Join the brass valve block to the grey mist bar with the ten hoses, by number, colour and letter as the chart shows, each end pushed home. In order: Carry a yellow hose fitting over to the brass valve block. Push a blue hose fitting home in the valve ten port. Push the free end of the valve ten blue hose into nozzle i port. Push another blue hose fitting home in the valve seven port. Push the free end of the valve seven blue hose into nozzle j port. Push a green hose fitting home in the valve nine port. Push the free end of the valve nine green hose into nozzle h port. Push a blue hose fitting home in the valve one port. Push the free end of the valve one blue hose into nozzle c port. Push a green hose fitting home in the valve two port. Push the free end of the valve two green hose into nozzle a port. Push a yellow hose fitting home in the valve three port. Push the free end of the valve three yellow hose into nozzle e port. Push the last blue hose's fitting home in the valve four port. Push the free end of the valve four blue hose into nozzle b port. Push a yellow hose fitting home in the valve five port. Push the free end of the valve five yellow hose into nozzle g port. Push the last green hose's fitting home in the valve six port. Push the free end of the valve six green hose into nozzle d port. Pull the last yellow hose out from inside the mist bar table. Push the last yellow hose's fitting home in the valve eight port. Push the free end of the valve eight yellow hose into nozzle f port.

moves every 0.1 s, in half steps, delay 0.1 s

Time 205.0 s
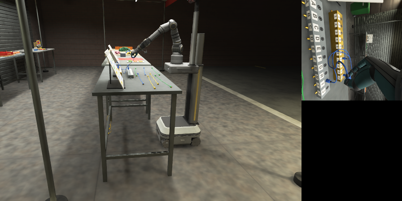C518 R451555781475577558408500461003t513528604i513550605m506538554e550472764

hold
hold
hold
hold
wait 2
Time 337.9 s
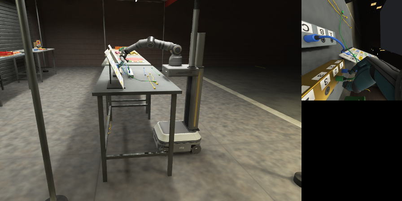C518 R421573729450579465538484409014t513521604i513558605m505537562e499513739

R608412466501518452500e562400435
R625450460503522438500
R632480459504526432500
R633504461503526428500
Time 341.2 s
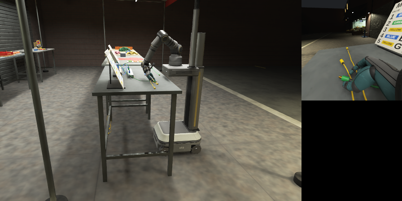C518 R507596678566568468457500410014t513521604i513558605m505537562e524500702

hold
hold
hold
R502502502t500504500i500498500
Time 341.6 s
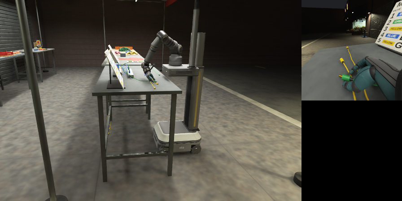C518 R507597677566568468457499410014t513521604i513558605m505537562e524501701

Rt500505500i500497500
Rt500505500
Rt500505500i500496500
Rt500504500
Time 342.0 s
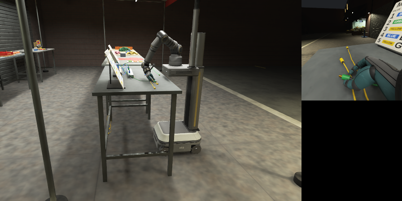C518 R507597677566568468457499410009t513526605i513557605m505537562e524501701

Rt500504500i500495500
R502500502t499504500i499500500
R502496502t499505500
R502486502t500502499i500496499
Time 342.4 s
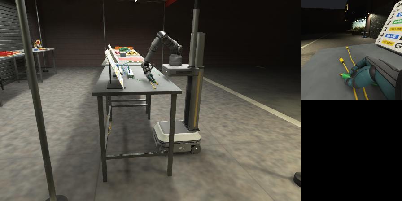C518 R507597677566568468457499410005t513530605i513557606m505537562e524501701

R502474500t501506498i501490498m500500499e516482500
R500462500t501511496i502484496m500500497
R500458502t501515494i502483494
R500466502m500500497
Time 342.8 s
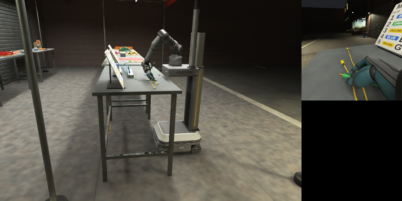C518 R508593677566568468457500410001t513531604i513552605m505537560e526499701

Rm500500497
Rt502515494
Rm500500497
hold
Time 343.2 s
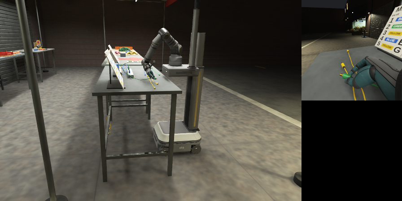C518 R508590677566568468457500410000t513532604i513552605m506537557e527496702

hold
Rm500500498
R497494504t502518492i503482493m500500498
R493484507t502519492i503481493
R472466522501498506500m500501499
R443444546504496515500m500501499
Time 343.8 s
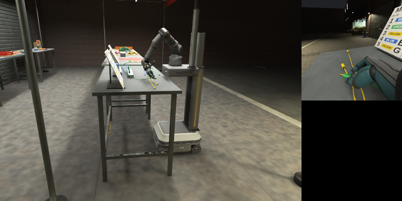C518 R507589678566568468457500410000t513532604i513552605m506537554e527496703

R420434565508494529500
R412436572513492546500e518456527
R419448571515490559500
R425458566519490565500
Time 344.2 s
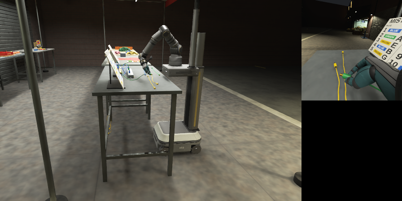C518 R496580687555579473460497408001t513532604i513552605m506538553e528490707

R428464562518488569500
R428468562520488570500
R428470560520488570500
R428472562520488570500e530472517
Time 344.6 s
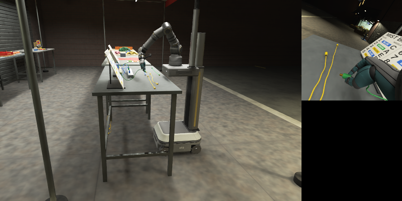C518 R483576696524596484468492406001t513532604i513552605m506538553e533484710

R428474562520488570500e526476516
R430474562520488572500e522480513
R430476562520488572500
R430478562520490572500
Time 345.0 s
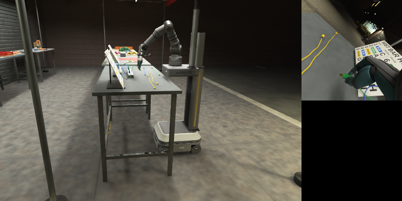C518 R471572706488599493477491403000t513532604i513552605m506538553e537480713

R428482564520490570500
R426484564520490570500
R426500564520488570500
R428524562518488567500e444544482
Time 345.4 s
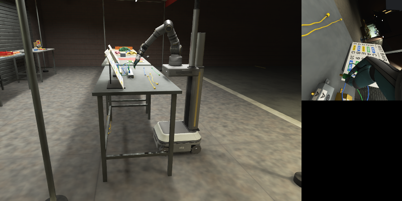C518 R459569715453588501486493401000t512532604i513552605m506538553e537478715

R439548554516490555500e431562475
R460564537510494538500e433566474
R479564521507498521500
R493554509502500510500
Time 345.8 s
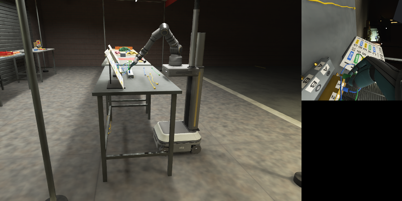C518 R449575722430572504492498400000t512532604i513552605m506538553e528486712

R499536504
hold
hold
hold
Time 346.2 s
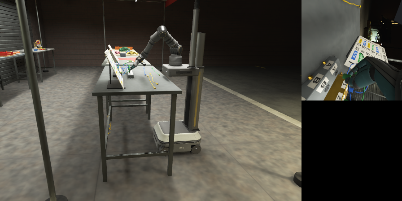C518 R449580723428569504492498400000t512532604i513552605m506538553e524491710

hold
R500506502496500497500
R502512502492500497500
R500516502
R500516500
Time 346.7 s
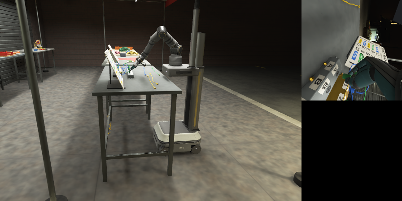C518 R449582723429570503492496400000t512532604i513552605m506538553e523492710

R500514500
R500512500
R500508502
R500506502
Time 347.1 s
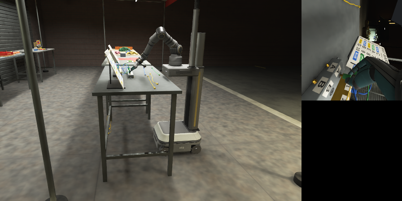C518 R449584723429570502492495400000t512532604i513552605m506538553e521494711

R500504502500500498500
hold
Rt504518493
hold
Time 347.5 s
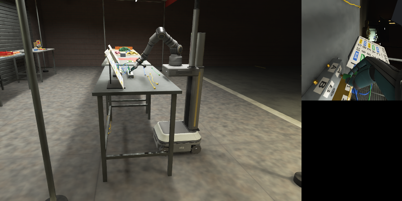C518 R449584723429571502492495400000t511532604i513552605m506538553e521494711

hold
hold
R498506502
R498508502
R500512502
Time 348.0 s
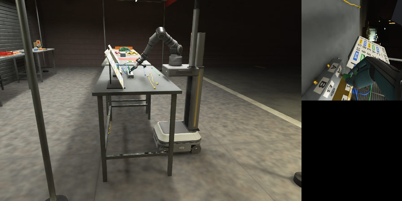C518 R449584723429571502492495400000t512532604i513552605m506538553e521494711

R500514502
hold
Rt506518493i504481492
hold
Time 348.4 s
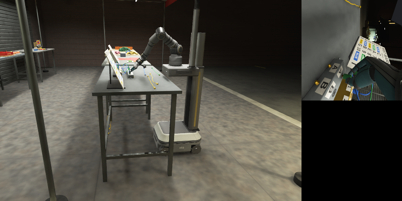C518 R449585723429571502492495400000t511532604i513552605m506538553e520495710

hold
hold
hold
R496500499t505513494
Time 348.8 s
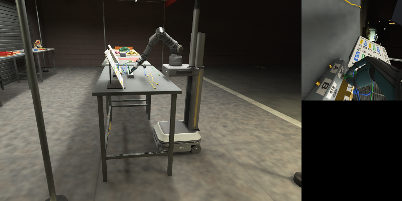C518 R450586723429571502492495400000t511534604i519549604m506538553e520495710

R496498499t501505498i498495498
R496496499t499499500i500501500
R496494499496500497500t499499500
R494490499491498491500
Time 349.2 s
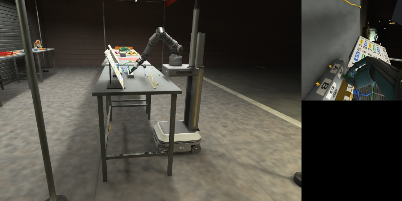C518 R450585723430571502492495400000t512533604i519549604m506538553e520495710

R494486501486498486500
R492482501483498481500t500498500i499502501m500499502
R492480499481498479500
Ri499502500
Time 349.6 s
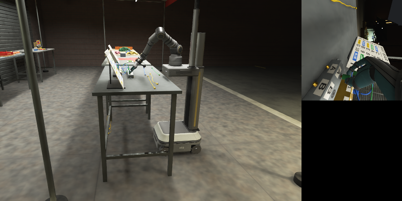C518 R449584723434575498492490401001t512530604i519550605m506538553e519494713

hold
R500496502t499501499
Ri500498500
Ri499497500
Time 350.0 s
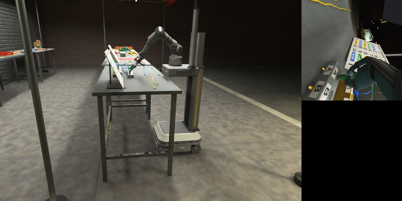C518 R449582722439579493492485401003t512529604i518552605m506537555e518493715

Ri500496500
Rt501500500i497499499m500500508
Rt502504499i496499499m500500506
R498498500m500500503
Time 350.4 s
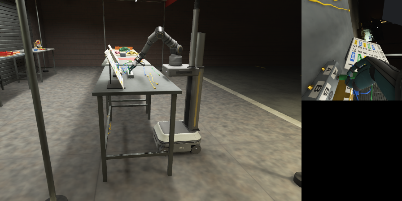C518 R449582722439579493492485401002t512529603i518550605m506537556e518493715

R494496497t501505499i498499499m500500498
Rt501501500i499501500
Rm500500498
hold
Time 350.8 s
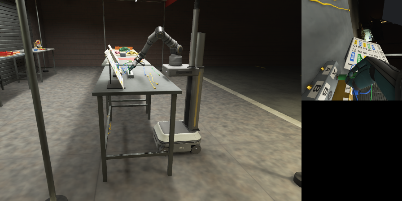C518 R448582722439579493492485401000t513532603i514550604m506537559e518493715

hold
R500502500
R500504502
R499508504
R499512506
R499512506
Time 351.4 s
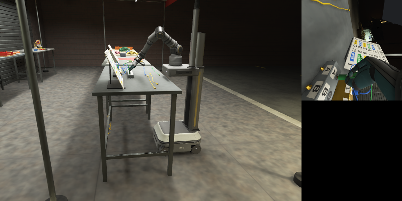C518 R448582722439579493492485401000t513531603i514550604m506537558e518493715

R499510504
hold
hold
R501508504t503501501i500498500
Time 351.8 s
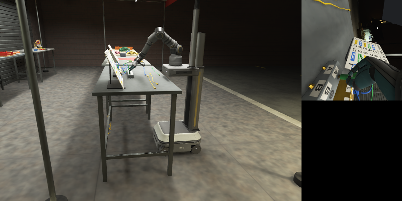C518 R448583723439579493492485401000t510532602i513551604m506537558e517494715

R503510505t503502500i500497499
R503512507
R501516504t503502500
R499518506500500498500i501496499e491516495
R499520506
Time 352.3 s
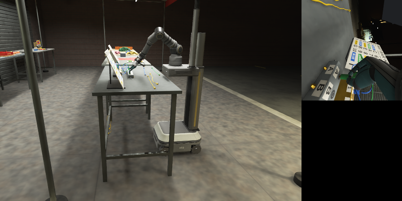C518 R449583723439579492492485401000t510534602i513552604m506537558e517494715

R499522506
R499522504
hold
hold
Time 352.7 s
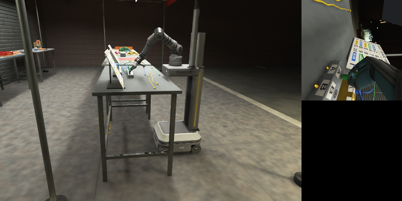C518 R449584724439579492492484402000t506534602i513553605m506537558e516495714

R498498502t503505498i501493498
R498488500t502507498i501492498m500500499
hold
Rt501509497i501490497m500500498
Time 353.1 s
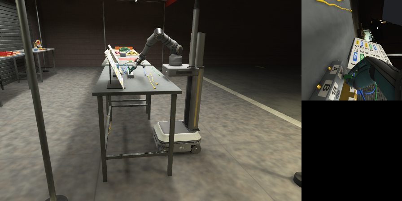C518 R449586723439579492492485401001t511532603i513553605m506537558e516496714

Rt499507497i500493498m500500498
R500496502t499506498i500495499m500500498
Rm500501498
hold
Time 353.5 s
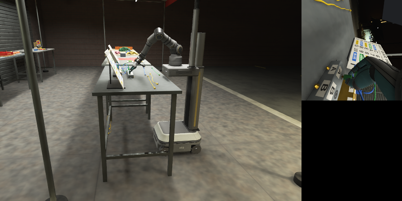C518 R449585723440579493492485401001t511531604i513552605m506537555e516495714

hold
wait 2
R498496502
hold
hold
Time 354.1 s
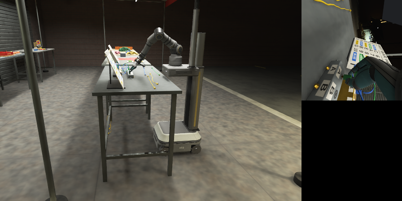C518 R449585723440579493492485401002t511531604i513553605m506538554e517495714

hold
R500498502
hold
hold
hold
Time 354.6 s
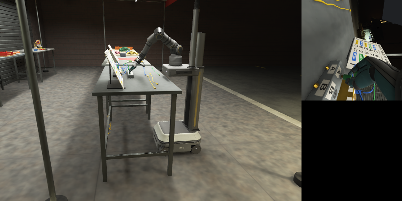C518 R449585723439579493492485401001t511531604i513553605m506538554e517495714

hold
R498498500
hold
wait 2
R500498502t499505498
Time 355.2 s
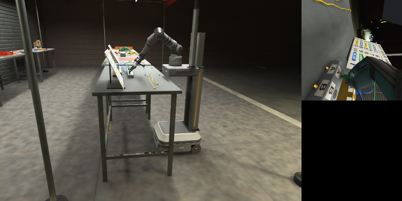C518 R449585723440579493492485401001t511531604i513553605m506538554e517495714

Rt500502499i501498499
Rt501500500i500501500
Rt500499500
Rt500498500i500502500
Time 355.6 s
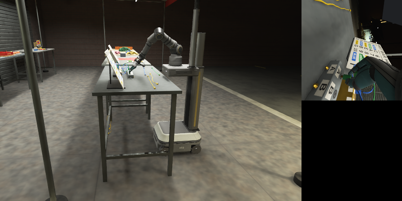C518 R449585723439579493492485401002t511531604i513553605m506538554e517495714

Rt500498500i500502500
hold
Rt500499500
Rt500497500m500499503
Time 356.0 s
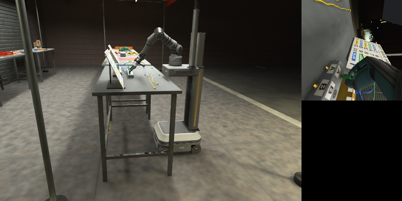C518 R449584723439579493492485401006t511528604i513556605m506538554e517495714

Rt501496501i500499500m500500505
hold
Rm499500505
R500496500t501499500m499500502
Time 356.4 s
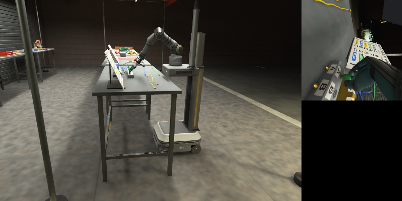C518 R449584723439579493492485401009t512525604i513555605m506537558e517495714

R498492498i499500500m500500502
R499484496498500500500m500500501
R499482496t500499500
Rm500500501
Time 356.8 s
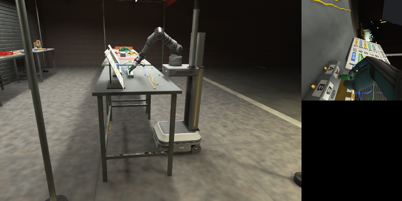C518 R449583723439579492492485402010t513524604i513555605m505537561e517494714

hold
Rm500500501
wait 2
R500504498510500503500
R499510496519500509500
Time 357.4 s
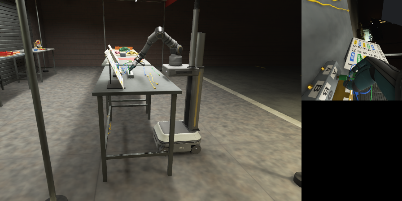C518 R449582723440579492492484402010t513523604i512555605m505537562e518493715

R499514496527500512500
R499514496528502512500
R500512498523502509500
R500506500
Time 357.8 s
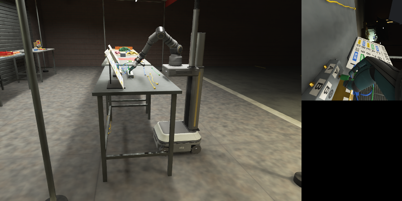C518 R448584722436577500493494400010t513523604i512555605m505537562e520493712

hold
hold
hold
hold
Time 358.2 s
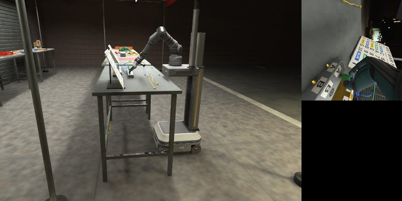C518 R448584722434575505492500400010t513523604i512555605m505537562e522493710

hold
hold
R500502500
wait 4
Rt500505500i500495500
hold
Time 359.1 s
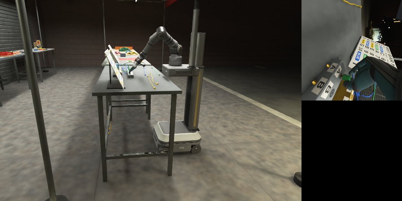C518 R448585722434575506492500400010t513523604i512555605m505537562e522493710

Rt500505500i501495500
Rt500499500i501494500
Rt500501500i500498500
Rt501509497i501492497m500500499
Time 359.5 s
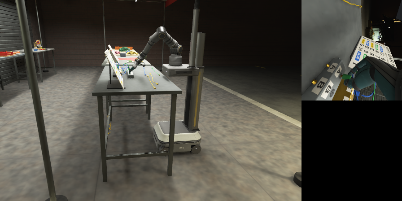C518 R448585722434575506492500400005t513526605i513550606m505537562e522493710

Rt502518494i503486494m500500497
Rt502522492i503482492
Rt502520492i503482492m500500497
Rt502520492m500500497
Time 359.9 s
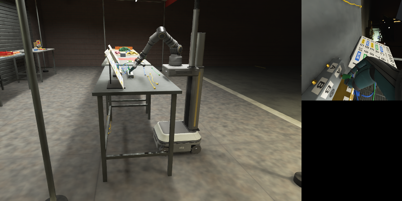C518 R448585722434575506492500400002t513528604i514549605m505537560e522493710

hold
Ri503481492m500500497
hold
R504500501
Ri498480491m500500498
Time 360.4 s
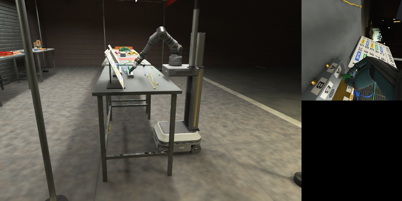C518 R448585722434575505492500400001t513529604i519549606m505537556e522493710

R503504505
R501508504t504518493i498480490m500500498
R499510504
R499510504t506519493i502481491m500501499
